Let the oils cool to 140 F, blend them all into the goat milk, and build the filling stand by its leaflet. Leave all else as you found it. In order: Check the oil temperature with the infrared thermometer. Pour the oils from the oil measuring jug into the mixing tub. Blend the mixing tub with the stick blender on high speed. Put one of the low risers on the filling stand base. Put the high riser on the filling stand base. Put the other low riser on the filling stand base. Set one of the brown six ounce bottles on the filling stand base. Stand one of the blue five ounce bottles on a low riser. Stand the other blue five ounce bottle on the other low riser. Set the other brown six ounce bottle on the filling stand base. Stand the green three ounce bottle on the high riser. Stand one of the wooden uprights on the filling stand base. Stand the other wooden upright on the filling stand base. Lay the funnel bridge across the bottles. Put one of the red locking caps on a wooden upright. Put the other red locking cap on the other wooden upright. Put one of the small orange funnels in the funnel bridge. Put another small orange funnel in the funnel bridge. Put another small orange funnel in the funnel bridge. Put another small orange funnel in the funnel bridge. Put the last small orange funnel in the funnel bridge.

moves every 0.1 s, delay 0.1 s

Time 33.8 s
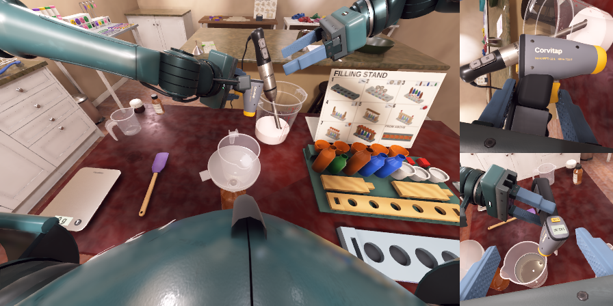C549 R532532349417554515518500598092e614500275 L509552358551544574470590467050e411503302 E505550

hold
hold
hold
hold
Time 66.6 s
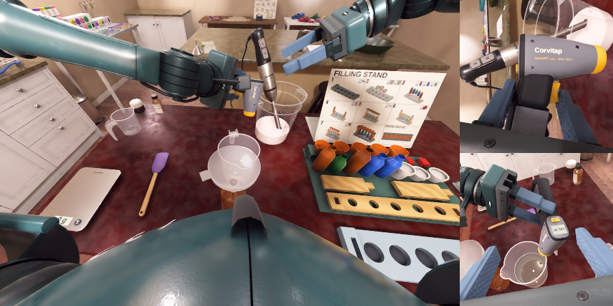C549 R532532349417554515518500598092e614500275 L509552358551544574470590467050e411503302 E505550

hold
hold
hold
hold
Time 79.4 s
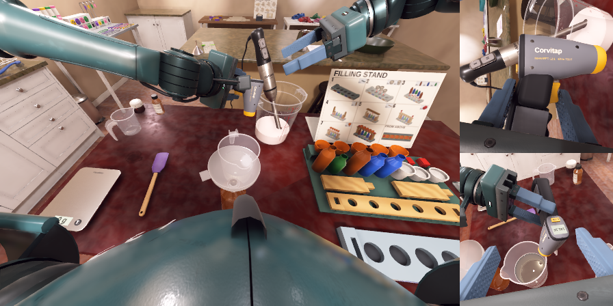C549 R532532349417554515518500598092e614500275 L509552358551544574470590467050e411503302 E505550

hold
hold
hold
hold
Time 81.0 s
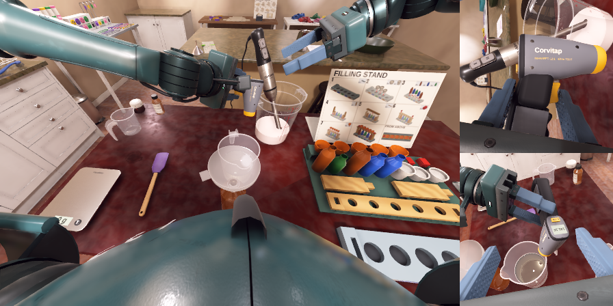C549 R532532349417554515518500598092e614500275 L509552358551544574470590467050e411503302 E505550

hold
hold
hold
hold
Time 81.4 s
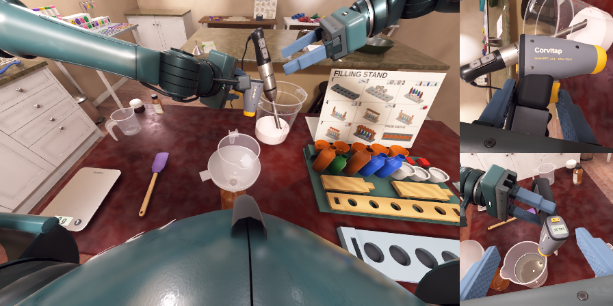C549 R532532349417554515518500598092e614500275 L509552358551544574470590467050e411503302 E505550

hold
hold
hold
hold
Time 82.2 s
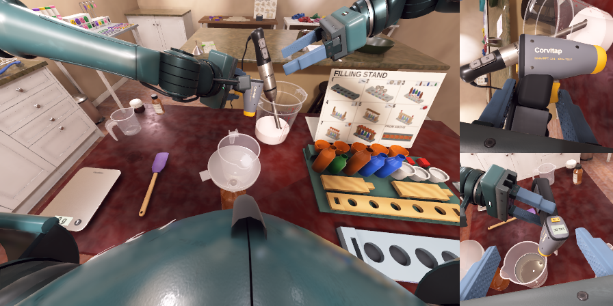C549 R532532349417554515518500598092e614500275 L509552358551544574470590467050e411503302 E505550

hold
hold
hold
hold
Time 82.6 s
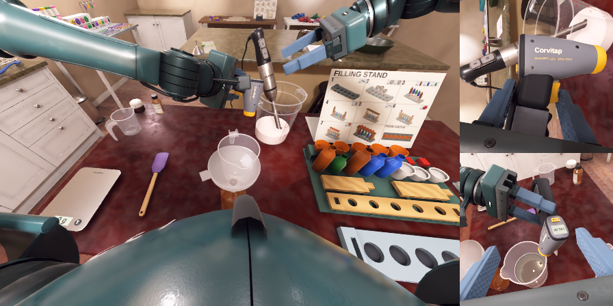C549 R532532349417554515518500598092e614500275 L509552358551544574470590467050e411503302 E505550

hold
hold
hold
hold
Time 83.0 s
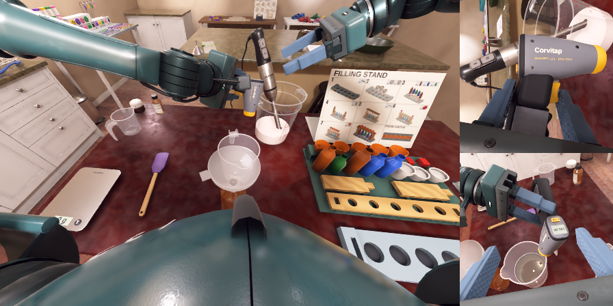C549 R532532349417554515518500598092e614500275 L509552358551544574470590467050e411503302 E505550

hold
hold
hold
hold
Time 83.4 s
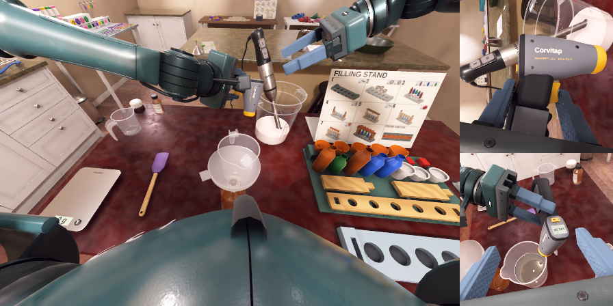C549 R532532349417554515518500598092e614500275 L509552358551544574470590467050e411503302 E505550

hold
hold
hold
hold
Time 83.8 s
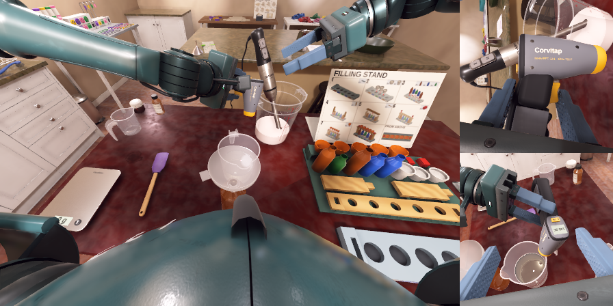C549 R532532349417554515518500598092e614500275 L509552358551544574470590467050e411503302 E505550

hold
hold
hold
hold
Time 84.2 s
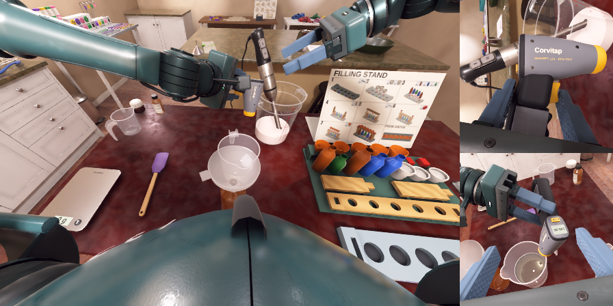C549 R532532349417554515518500598092e614500275 L509552358551544574470590467050e411503302 E505550

hold
hold
hold
hold
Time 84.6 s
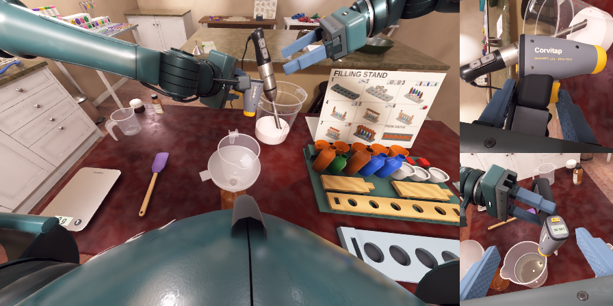C549 R532532349417554515518500598092e614500275 L509552358551544574470590467050e411503302 E505550

hold
hold
hold
hold
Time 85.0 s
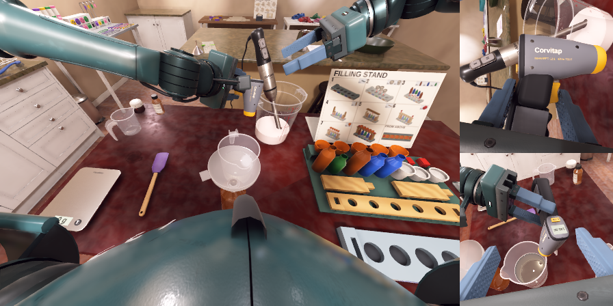C549 R532532349417554515518500598092e614500275 L509552358551544574470590467050e411503302 E505550

hold
hold
hold
hold
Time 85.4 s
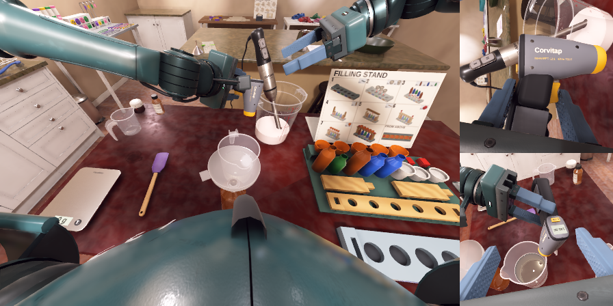C549 R532532349417554515518500598092e614500275 L509552358551544574470590467050e411503302 E505550

hold
hold
hold
hold
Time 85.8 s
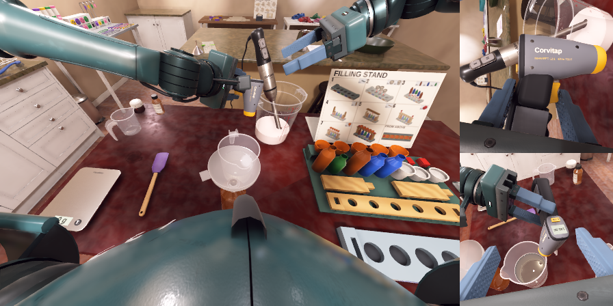C549 R532532349417554515518500598092e614500275 L509552358551544574470590467050e411503302 E505550

hold
hold
hold
hold
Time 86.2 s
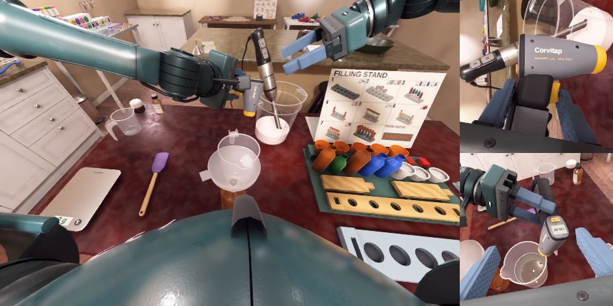C549 R532532349417554515518500598092e614500275 L509552358551544574470590467050e411503302 E505550

hold
hold
hold
hold
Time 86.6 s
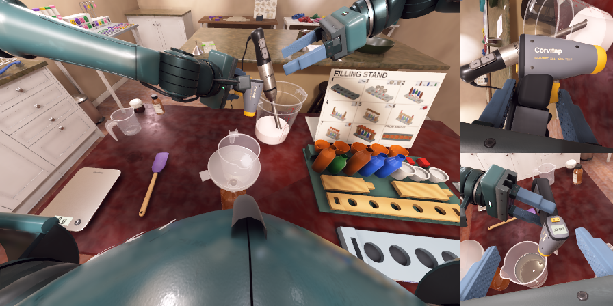C549 R532532349417554515518500598092e614500275 L509552358551544574470590467050e411503302 E505550

hold
hold
hold
hold
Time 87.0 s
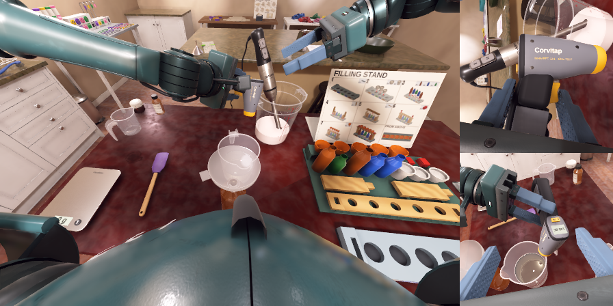C549 R532532349417554515518500598092e614500275 L509552358551544574470590467050e411503302 E505550

hold
hold
hold
hold
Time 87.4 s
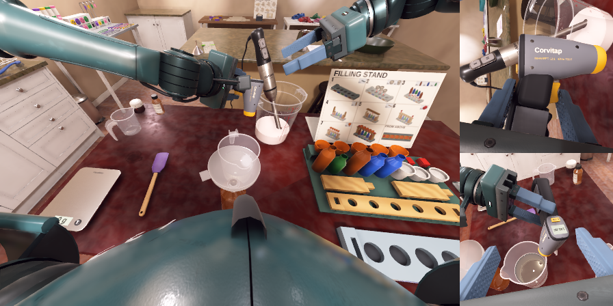C549 R532532349417554515518500598092e614500275 L509552358551544574470590467050e411503302 E505550

hold
hold
hold
hold
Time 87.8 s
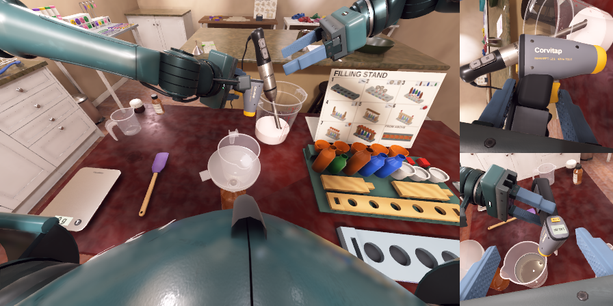C549 R532532349417554515518500598092e614500275 L509552358551544574470590467050e411503302 E505550

hold
hold
hold
hold
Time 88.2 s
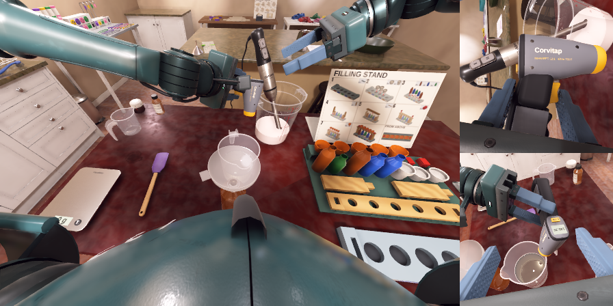C549 R532532349417554515518500598092e614500275 L509552358551544574470590467050e411503302 E505550

hold
hold
hold
hold
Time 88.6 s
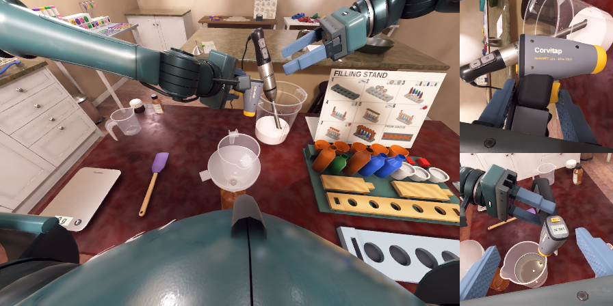C549 R532532349417554515518500598092e614500275 L509552358551544574470590467050e411503302 E505550

hold
hold
hold
hold
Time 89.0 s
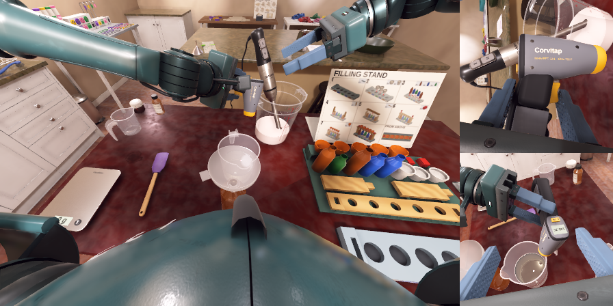C549 R532532349417554515518500598092e614500275 L509552358551544574470590467050e411503302 E505550

hold
hold
hold
hold
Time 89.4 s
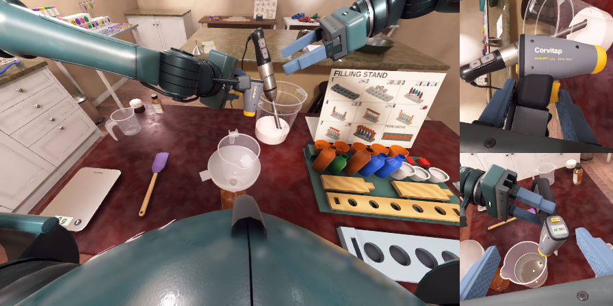C549 R532532349417554515518500598092e614500275 L509552358551544574470590467050e411503302 E505550

hold
hold
hold
hold
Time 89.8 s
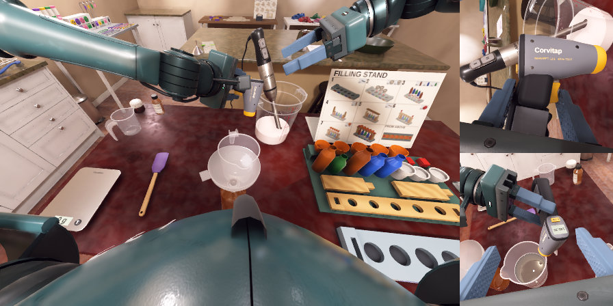C549 R532532349417554515518500598092e614500275 L509552358551544574470590467050e411503302 E505550

hold
hold
hold
hold
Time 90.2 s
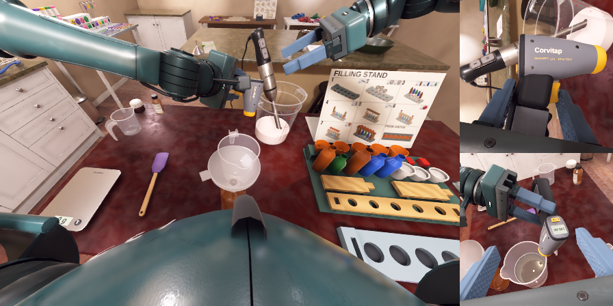C549 R532532349417554515518500598092e614500275 L509552358551544574470590467050e411503302 E505550

hold
hold
hold
hold
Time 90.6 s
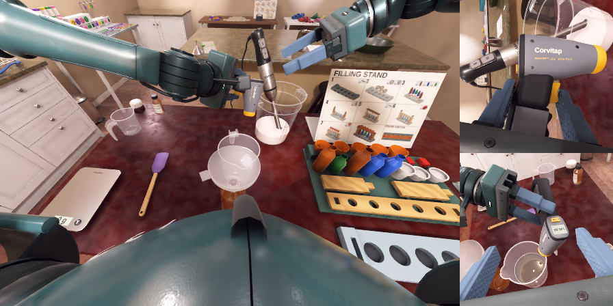C549 R532532349417554515518500598092e614500275 L509552358551544574470590467050e411503302 E505550

hold
hold
hold
hold
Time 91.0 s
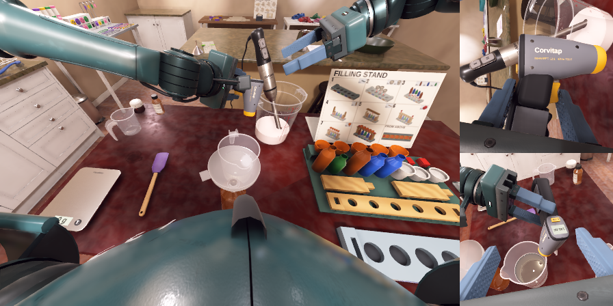C549 R532532349417554515518500598092e614500275 L509552358551544574470590467050e411503302 E505550

hold
hold
hold
hold
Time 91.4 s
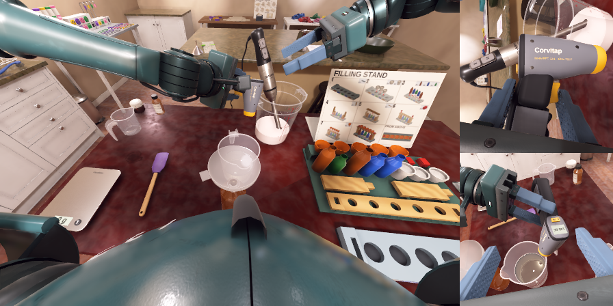C549 R532532349417554515518500598092e614500275 L509552358551544574470590467050e411503302 E505550

hold
hold
hold
hold
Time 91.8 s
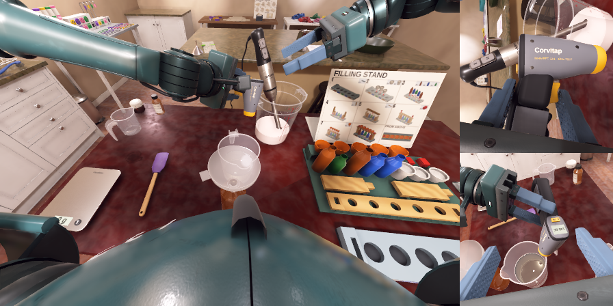C549 R532532349417554515518500598092e614500275 L509552358551544574470590467050e411503302 E505550

hold
hold
hold
hold
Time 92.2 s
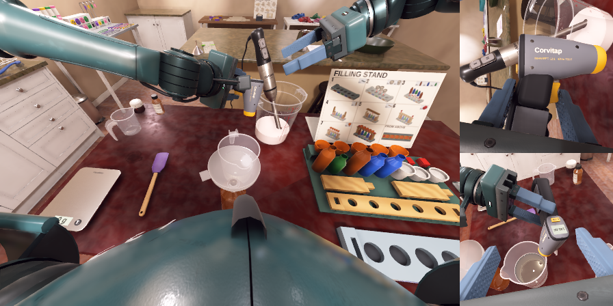C549 R532532349417554515518500598092e614500275 L509552358551544574470590467050e411503302 E505550

hold
hold
hold
hold
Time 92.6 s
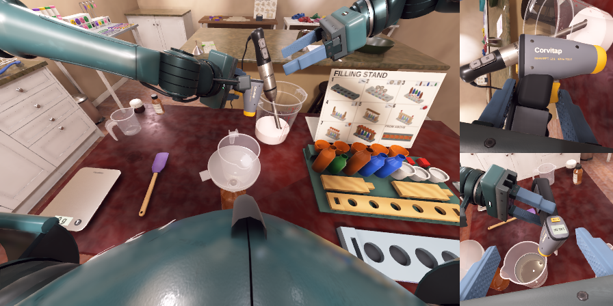C549 R532532349417554515518500598092e614500275 L509552358551544574470590467050e411503302 E505550

hold
hold
hold
hold
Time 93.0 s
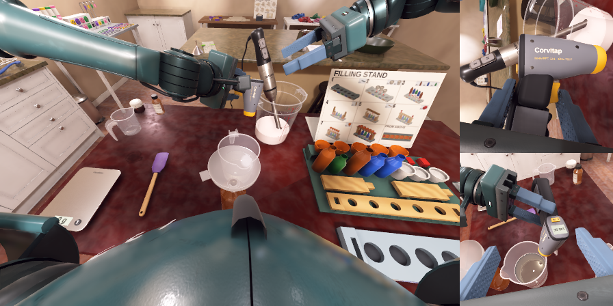C549 R532532349417554515518500598092e614500275 L509552358551544574470590467050e411503302 E505550

hold
hold
hold
hold
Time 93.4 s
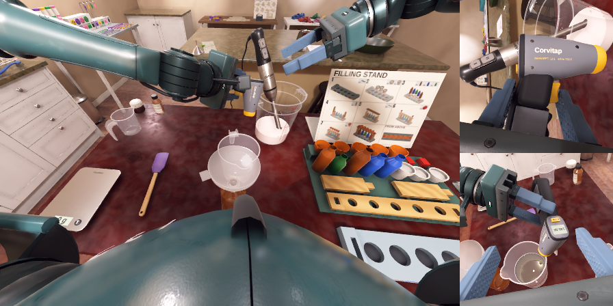C549 R532532349417554515518500598092e614500275 L509552358551544574470590467050e411503302 E505550

hold
hold
hold
hold
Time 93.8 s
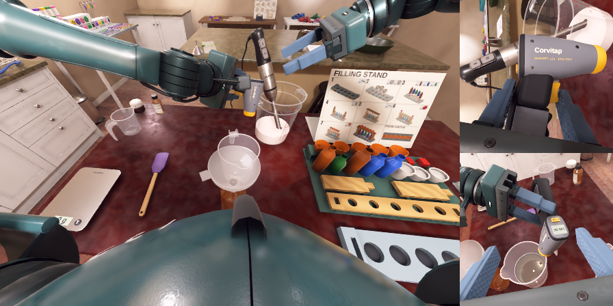C549 R532532349417554515518500598092e614500275 L509552358551544574470590467050e411503302 E505550

hold
hold
hold
hold
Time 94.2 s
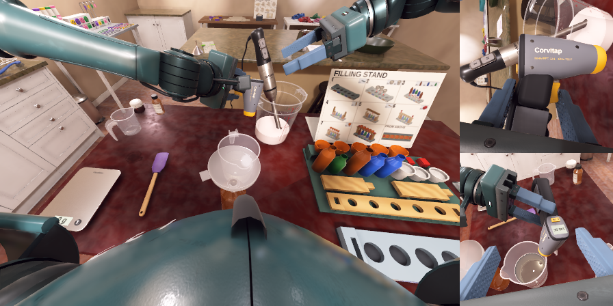C549 R532532349417554515518500598092e614500275 L509552358551544574470590467050e411503302 E505550

hold
hold
hold
hold
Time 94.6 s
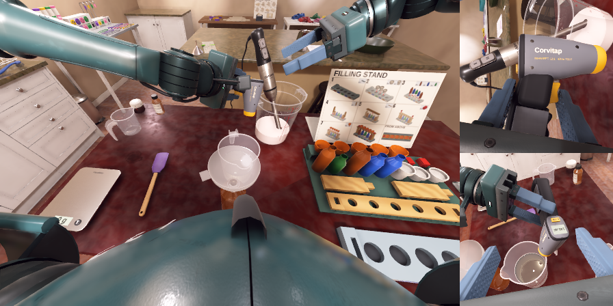C549 R532532349417554515518500598092e614500275 L509552358551544574470590467050e411503302 E505550

hold
hold
hold
hold
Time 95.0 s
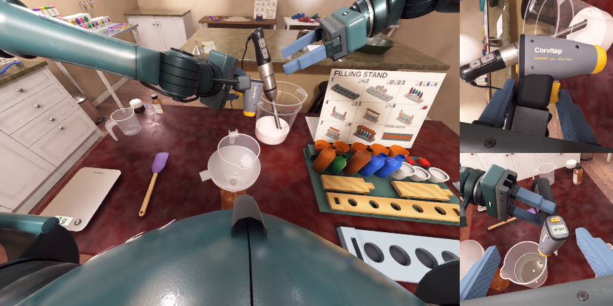C549 R532532349417554515518500598092e614500275 L509552358551544574470590467050e411503302 E505550

hold
hold
hold
hold
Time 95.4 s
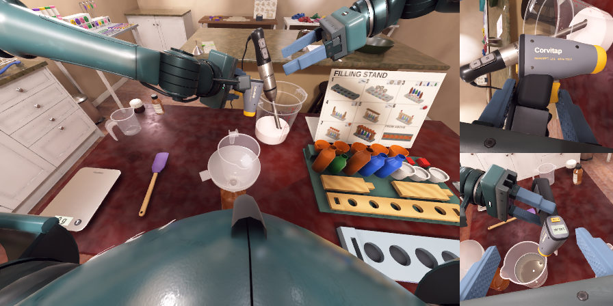C549 R532532349417554515518500598092e614500275 L509552358551544574470590467050e411503302 E505550

hold
hold
hold
hold
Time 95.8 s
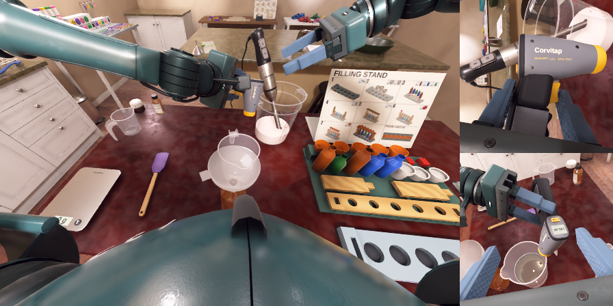C549 R532532349417554515518500598092e614500275 L509552358551544574470590467050e411503302 E505550

hold
hold
hold
hold
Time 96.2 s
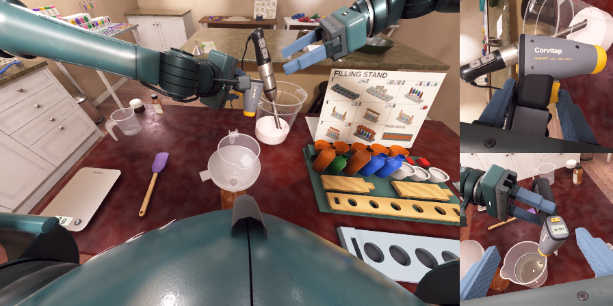C549 R532532349417554515518500598092e614500275 L509552358551544574470590467050e411503302 E505550

hold
hold
hold
hold
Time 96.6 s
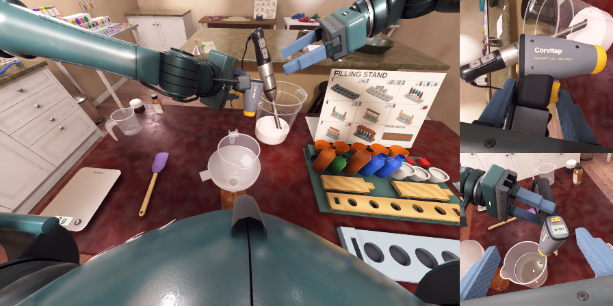C549 R532532349417554515518500598092e614500275 L509552358551544574470590467050e411503302 E505550

hold
hold
hold
hold
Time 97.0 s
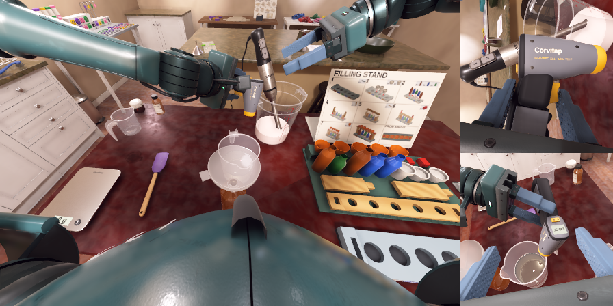C549 R532532349417554515518500598092e614500275 L509552358551544574470590467050e411503302 E505550

hold
hold
hold
hold
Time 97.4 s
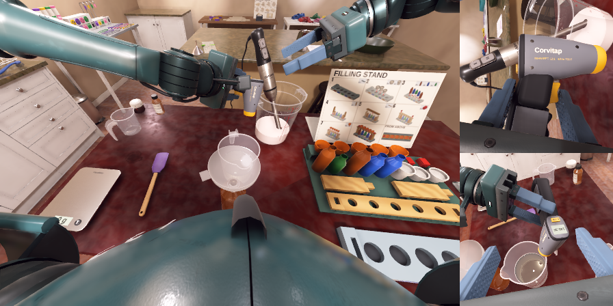C549 R532532349417554515518500598092e614500275 L509552358551544574470590467050e411503302 E505550

hold
hold
hold
hold
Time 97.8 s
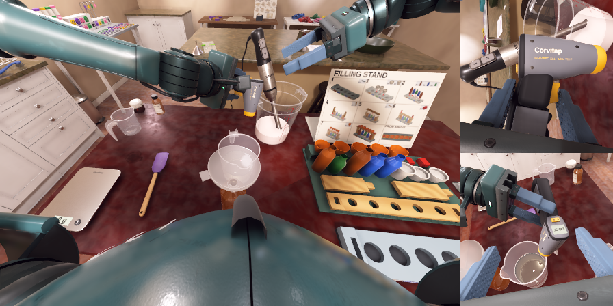C549 R532532349417554515518500598092e614500275 L509552358551544574470590467050e411503302 E505550

hold
hold
hold
hold
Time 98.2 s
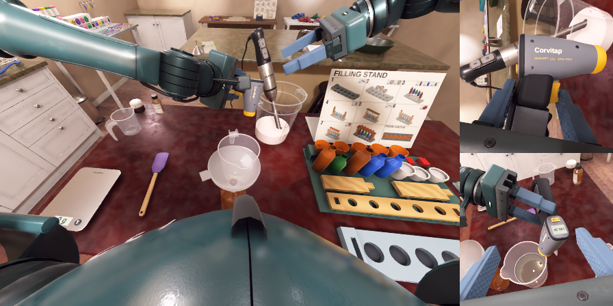C549 R532532349417554515518500598092e614500275 L509552358551544574470590467050e411503302 E505550

hold
hold
hold
hold
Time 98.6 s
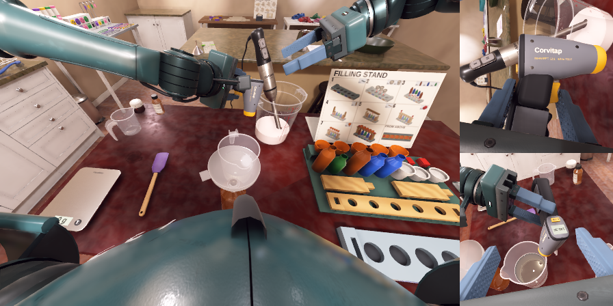C549 R532532349417554515518500598092e614500275 L509552358551544574470590467050e411503302 E505550

hold
hold
hold
hold
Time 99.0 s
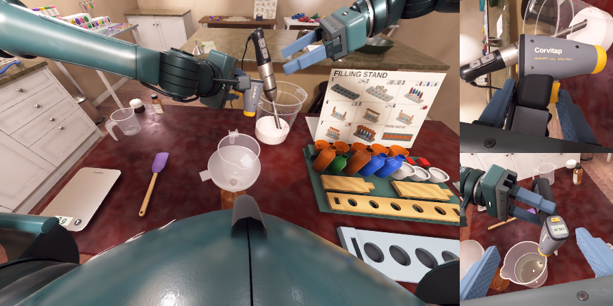C549 R532532349417554515518500598092e614500275 L509552358551544574470590467050e411503302 E505550

hold
hold
hold
hold
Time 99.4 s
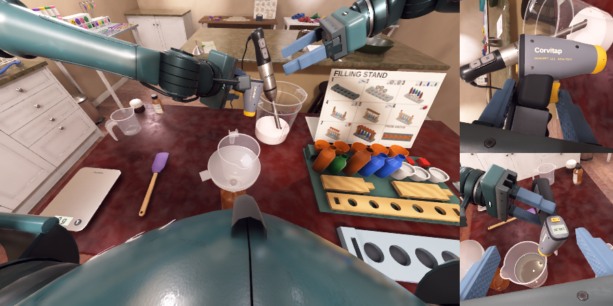C549 R532532349417554515518500598092e614500275 L509552358551544574470590467050e411503302 E505550

hold
hold
hold
hold
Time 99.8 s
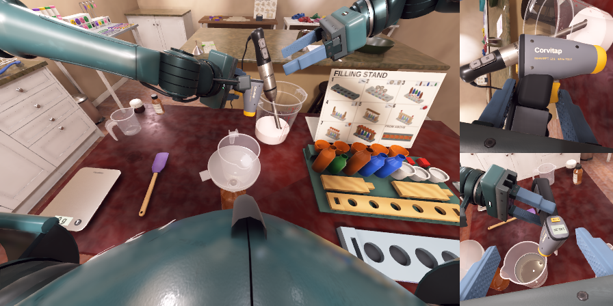C549 R532532349417554515518500598092e614500275 L509552358551544574470590467050e411503302 E505550

hold
hold
hold
hold
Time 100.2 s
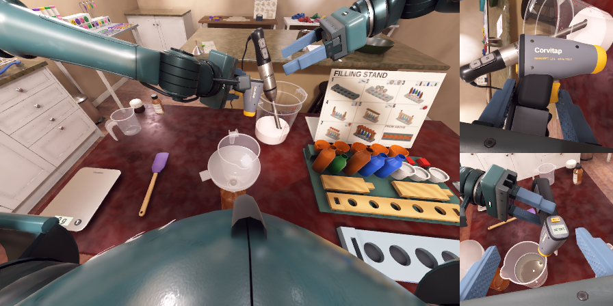C549 R532532349417554515518500598092e614500275 L509552358551544574470590467050e411503302 E505550

hold
hold
hold
hold
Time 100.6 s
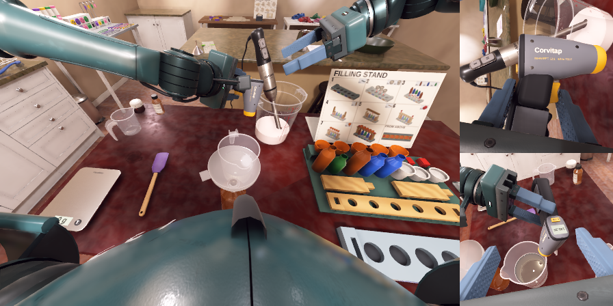C549 R532532349417554515518500598092e614500275 L509552358551544574470590467050e411503302 E505550

hold
hold
hold
hold
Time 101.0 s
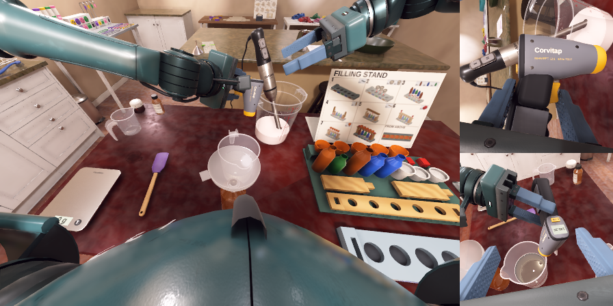C549 R532532349417554515518500598092e614500275 L509552358551544574470590467050e411503302 E505550

hold
hold
hold
hold
